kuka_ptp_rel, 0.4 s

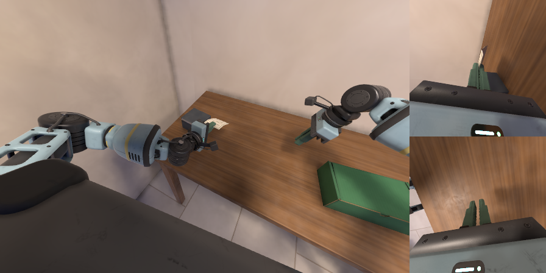R joints 109 35 -85 73 97 -78 -44, 613 -196 147, 4 29 -96, 99 -16 0, 8. L joints 92 46 -98 118 -19 -61 9, 583 141 145, 95 -23 -21, -20 4 -98, 0. Torso joints 434. Base. Head 20 48. Camera 173 27 543, 63 23 -74, 34 -94 0

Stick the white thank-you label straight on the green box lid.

R: PTP_REL {A1 0.17, A2 0.06, A3 0.05, A4 0.13, A5 0.01, A6 -0.09, A7 0.10}
R: GRIP(9.2)
L: PTP_REL {A1 -0.13, A2 -15.89, A3 0.06, A4 -3.52, A5 3.09, A6 -13.72, A7 -2.54}
L: GRIP(0.0)
SET_torso({t1 -0.8})
